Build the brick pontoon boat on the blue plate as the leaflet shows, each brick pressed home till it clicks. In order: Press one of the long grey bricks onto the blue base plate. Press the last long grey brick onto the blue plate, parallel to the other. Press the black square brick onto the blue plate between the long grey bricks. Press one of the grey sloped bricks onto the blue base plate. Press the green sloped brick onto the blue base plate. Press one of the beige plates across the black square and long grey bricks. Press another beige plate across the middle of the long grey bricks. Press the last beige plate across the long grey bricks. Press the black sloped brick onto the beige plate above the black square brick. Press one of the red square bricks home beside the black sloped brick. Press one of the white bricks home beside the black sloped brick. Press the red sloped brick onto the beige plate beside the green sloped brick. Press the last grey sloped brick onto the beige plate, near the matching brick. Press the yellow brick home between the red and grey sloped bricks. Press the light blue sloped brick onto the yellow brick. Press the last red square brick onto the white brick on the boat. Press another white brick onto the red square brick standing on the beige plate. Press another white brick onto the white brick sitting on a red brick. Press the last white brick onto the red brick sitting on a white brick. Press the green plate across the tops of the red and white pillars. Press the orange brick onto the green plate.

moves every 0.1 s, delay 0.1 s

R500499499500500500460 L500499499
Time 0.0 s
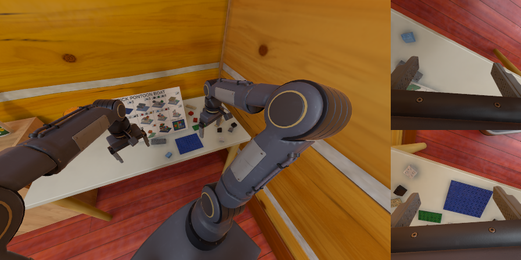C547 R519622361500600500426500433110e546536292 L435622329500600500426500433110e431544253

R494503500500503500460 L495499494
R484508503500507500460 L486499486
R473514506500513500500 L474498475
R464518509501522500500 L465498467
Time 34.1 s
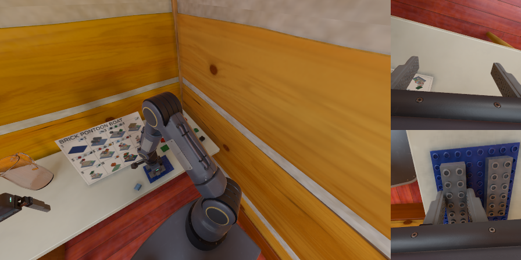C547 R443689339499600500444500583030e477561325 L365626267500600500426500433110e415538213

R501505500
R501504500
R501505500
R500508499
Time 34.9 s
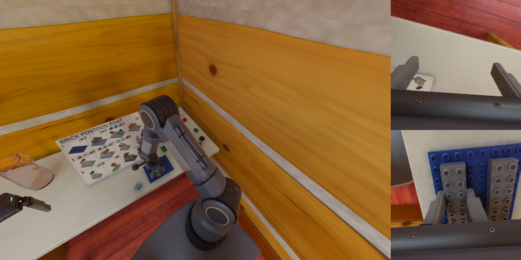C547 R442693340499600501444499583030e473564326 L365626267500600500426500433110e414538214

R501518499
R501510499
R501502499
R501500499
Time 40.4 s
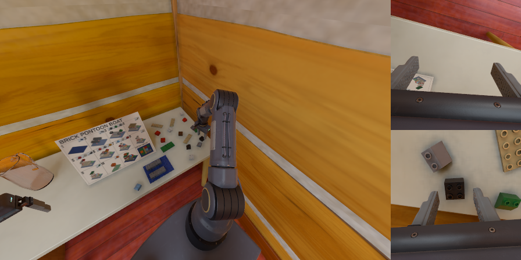C547 R514689406500600500428500570051e528575353 L365626267500600500426500433110e414538213

R501511499500501500500
R500510499
R500506499
hold
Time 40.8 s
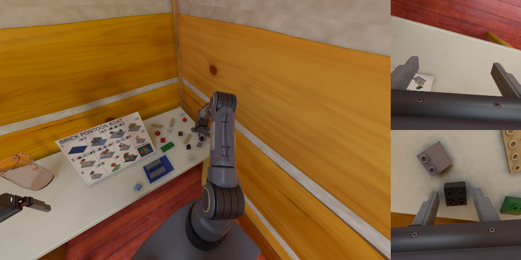C547 R514694406500600499429500571051e528578355 L365626267500600500426500433110e414538213

hold
R500499499500500500460
R500499499500500500460
R500499499500500500460
hold
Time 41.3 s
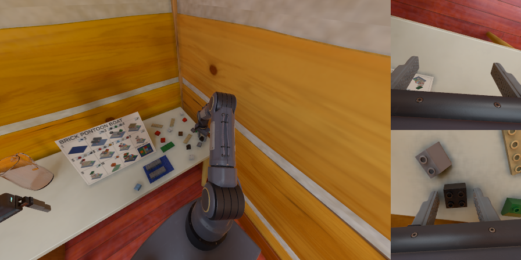C547 R514694406500600499429500571041e528578355 L365626267500600500426500433110e414538213

R500499499500500500460
hold
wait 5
R499488498501499500500
R496476496501498500500
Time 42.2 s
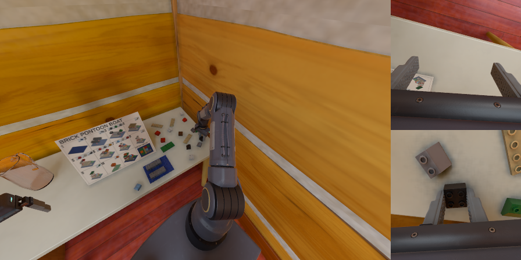C547 R514694406500600499429500571030e527578355 L365626267500600500426500433110e414538213

R487469489501494500500e500477487
R477471479500490499500e496476485
R465477471501485499500
R458485465501481499500
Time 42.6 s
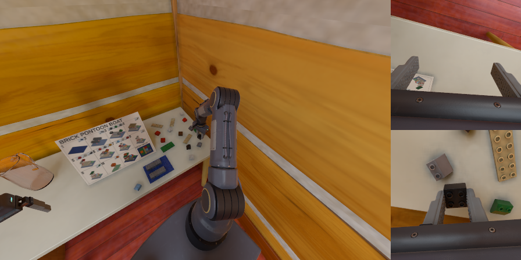C547 R506682400501600501422500562030e525566348 L365626267500600500426500433110e414538213

R455493462501479499500
R455497462502480499500
R454498462502480499500
R455498462502479500500
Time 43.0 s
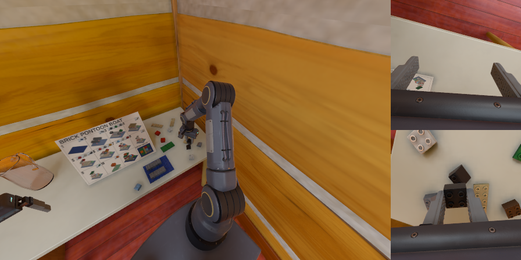C547 R489679386502600504408500539030e518561343 L365626267500600500426500433110e414538213

R453499461501479500500
R455499462501480500500e476497492
R454499461502479500500e475498492
R454498462502479500500
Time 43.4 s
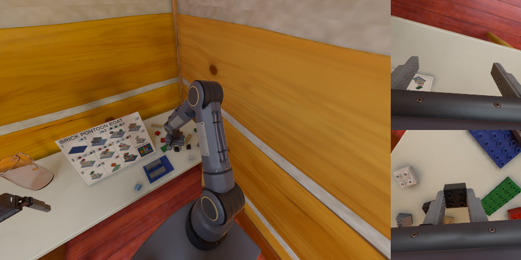C547 R467679368501600507400500505030e505557338 L365626267500600500426500433110e414538213

R453498461502479501500
R455499462502480501500
R456500463502480501500
R456502464502480501500
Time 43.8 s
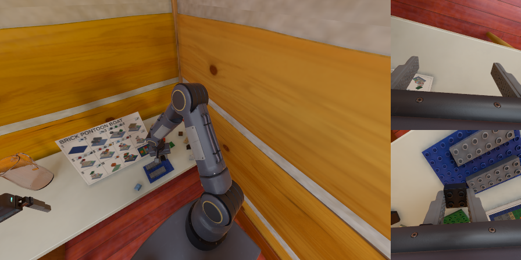C547 R449679354498600510403500477030e495558335 L365627267500600500426500433110e415538213

R462506469502481501500
R469510475501483501500
R481512483501488501500
R490512491501492501500e489511502
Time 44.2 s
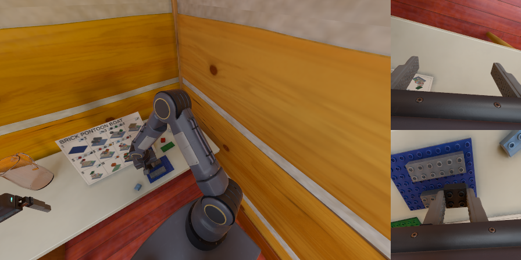C547 R430682340494599511414500448030e481562330 L365627267500600500426500433110e415538213

R497508497e495508504
R500503500
R501500500
hold
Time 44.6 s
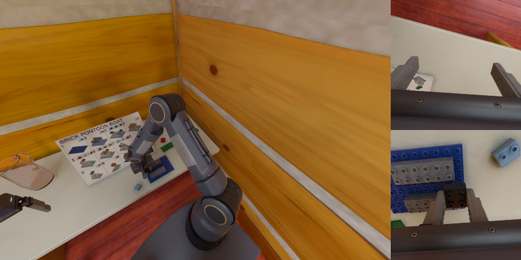C547 R429685338493599511417500444030e479564331 L365626267500600500426500433110e415538213

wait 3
R502500500
hold
hold
R501499500
hold
hold
R500502500
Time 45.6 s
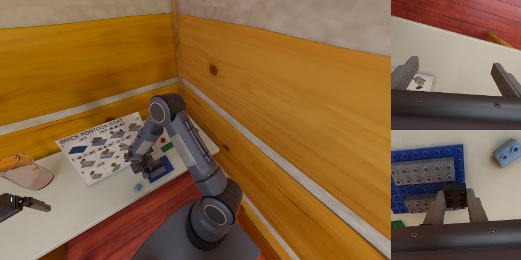C547 R429685339493599511417500445030e479564331 L365627267500600500426500433110e415538213

R500504500
R500505500
R501504500
R501503499499500500500
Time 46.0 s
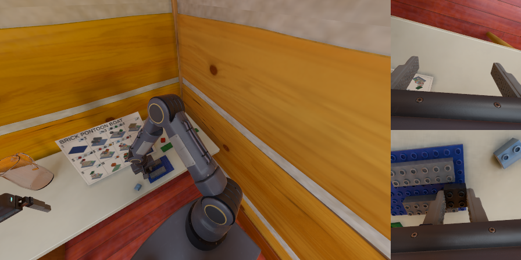C547 R429687339493599511417500445030e478565331 L365626267500600500426500433110e415538213

R502502498
R502502499498500498500
R501501499496500497500
R501502499494500496500
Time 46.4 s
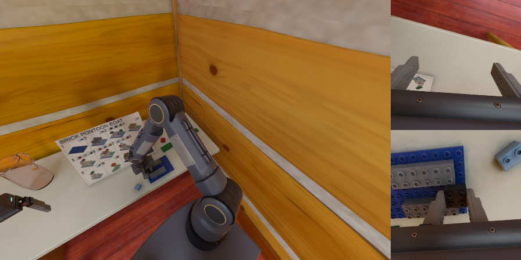C547 R429688339495600509417501445030e478566332 L365626267500600500426500433110e415538213

R501504500494500496500
R500505500495500497500
R500504500496500498500
R501504500
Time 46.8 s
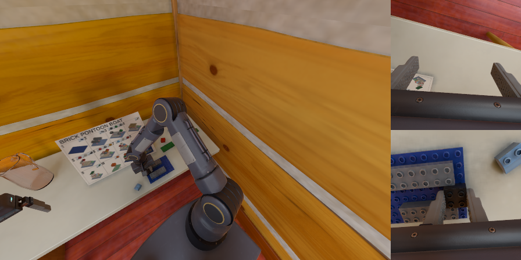C547 R429690339500600500417500445030e479572338 L365626267500600500426500433110e415538213

R500504500
R500503500
R500503500
R501505500
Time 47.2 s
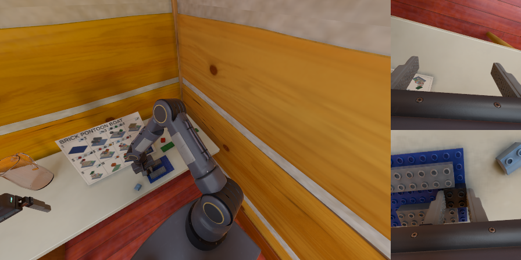C547 R429692339501600499417500444030e479573338 L365626267500600500426500433110e415538213

R501508500
R501510500
R501510500
R501510500
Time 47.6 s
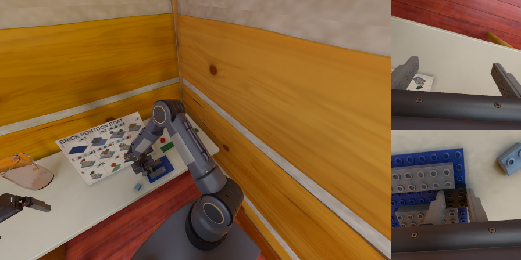C547 R428693339501600500417500444030e478574339 L365627267500600500426500433110e414538214

R501509500
R501505500
R501501500
R501500500
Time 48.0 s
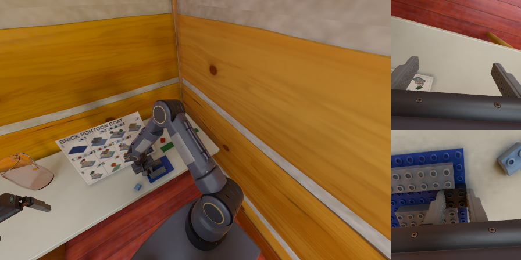C547 R429693339501600500417500444030e478573338 L365627267500600500426500433110e414538214

hold
hold
hold
R501500500500500500513
R501499500
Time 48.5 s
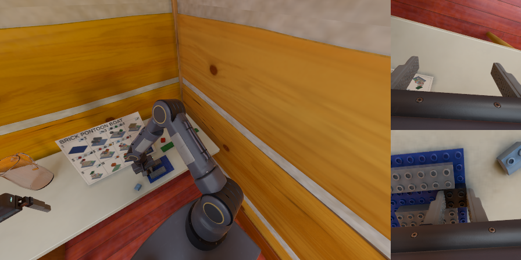C547 R429693339501600500417500444030e478573338 L365626267500600500426500433110e415538213

hold
hold
hold
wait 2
R501488499500500500508
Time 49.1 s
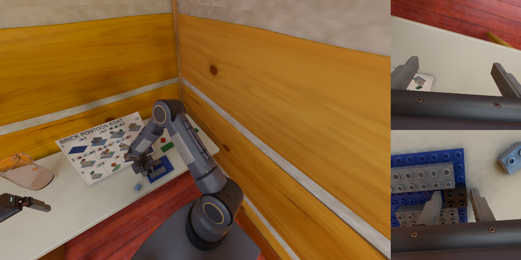C547 R429693339501600499417500445043e478573338 L365626267500600500426500433110e415538213

R503477501
R512474508500498500500
R525478516500496500500
R537485525500494500500
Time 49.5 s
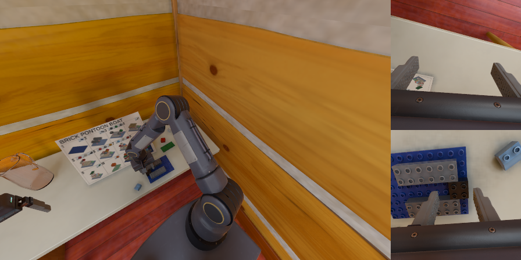C547 R431685340501600500418500443051e483568338 L365626267500600500426500433110e415538213

R547491532500491500500e543492515
R550496534500490500500
R550498534500489500500
R552499535500489500500
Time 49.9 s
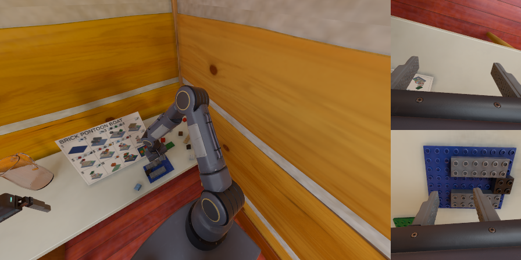C547 R449680353500600500425500434051e500563342 L365626267500600500426500433110e414538213

R551500535500489500500
R551499535500489500500
R550499534500489500500
R550499534501489500500
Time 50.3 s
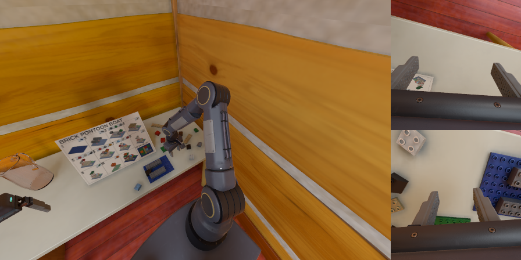C547 R474680370500600499439499421051e522563346 L365626267500600500426500433110e414538213

R550499534501489500500e535506503
R549500534500489500500e533509503
R550502534500489499500e530511503
R543506529501489499500
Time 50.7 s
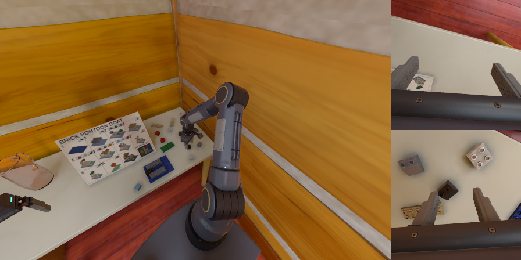C547 R496680385500600499452499412051e537566346 L365626267500600500426500433110e414538213

R535510523501490500500
R523514515500493500500
R512514507500496500500
R504508502
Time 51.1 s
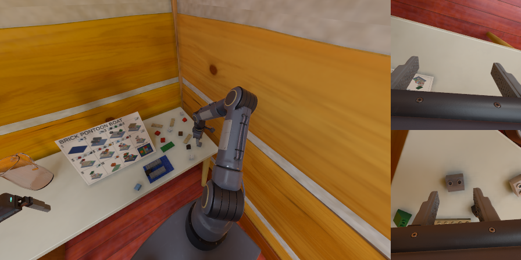C547 R508685393500600499463500407051e542571348 L365626267500600500426500433110e414538213

R501502500
hold
hold
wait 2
R499498498
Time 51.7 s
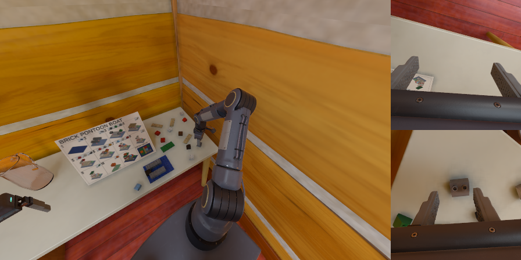C547 R510687394500600500464500407051e542573349 L365626267500600500426500433110e414538213

hold
hold
hold
R500507496500499500500
R500515494500498500500
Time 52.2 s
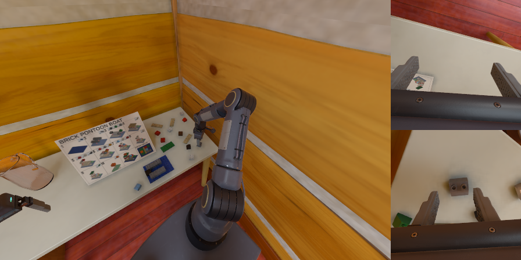C547 R509687394500600500464500407051e542572349 L365626267500600500426500433110e414538213

R500517495
R501514497
R501508499
hold
